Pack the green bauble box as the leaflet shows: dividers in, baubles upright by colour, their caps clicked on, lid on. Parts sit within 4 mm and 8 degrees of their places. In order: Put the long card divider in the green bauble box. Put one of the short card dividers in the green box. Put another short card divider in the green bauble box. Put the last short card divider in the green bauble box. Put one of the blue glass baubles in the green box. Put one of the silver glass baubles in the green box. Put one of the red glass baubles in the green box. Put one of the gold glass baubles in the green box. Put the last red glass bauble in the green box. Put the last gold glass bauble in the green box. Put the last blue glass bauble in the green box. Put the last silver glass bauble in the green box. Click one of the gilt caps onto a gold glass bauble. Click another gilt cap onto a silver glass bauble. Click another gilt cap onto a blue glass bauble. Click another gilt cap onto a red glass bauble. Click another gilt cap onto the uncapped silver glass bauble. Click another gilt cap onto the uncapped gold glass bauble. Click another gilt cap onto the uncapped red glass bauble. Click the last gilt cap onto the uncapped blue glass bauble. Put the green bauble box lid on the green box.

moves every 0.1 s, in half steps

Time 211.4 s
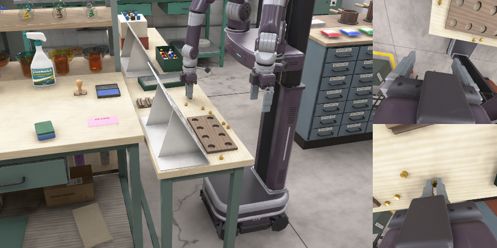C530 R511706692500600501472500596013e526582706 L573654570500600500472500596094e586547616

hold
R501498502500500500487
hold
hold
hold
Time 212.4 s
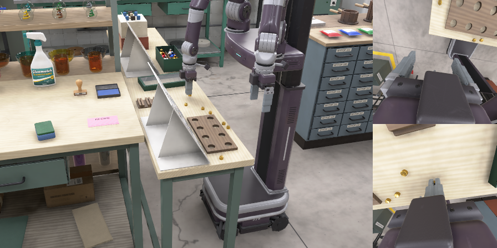C530 R510702694500600500472500596004e527578709 L573655570500600500472500596094e586547616

R480470591
R474476609
R473476614
R475476613
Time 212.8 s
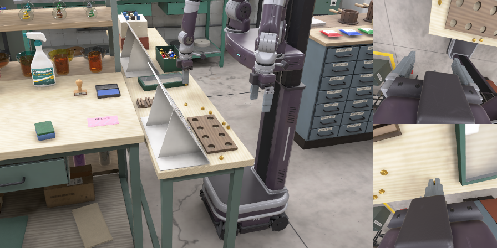C530 R505696715501600499472501596004e523571724 L573654570500600500472500596094e586547616

R475476613
R475478613
R475478613
R475476616
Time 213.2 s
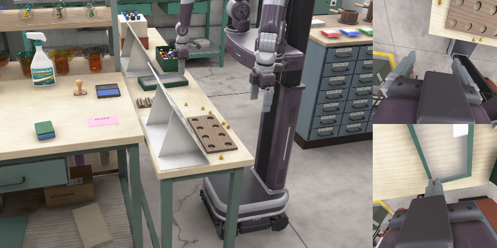C530 R500691738501600499472501596004e520567741 L573654570500600500472500596094e586547615

R476478614
R475478613
R477478612
R475480613
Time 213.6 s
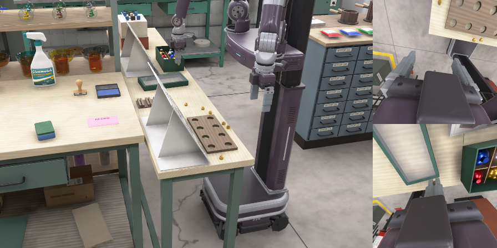C530 R495686761500600499472501596004e521564757 L573654570500600500472500596094e586547615

R475484613
R475486616
R475490616506500500500
R475494613
